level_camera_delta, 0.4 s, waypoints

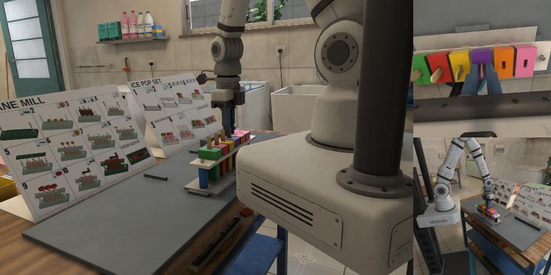R 51 218 857, -1 100 1, 50 0 86, 12. Base. Camera 1171, -1 26 96, 100 5 0

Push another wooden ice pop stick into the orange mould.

R500500500500500500505 B500500500
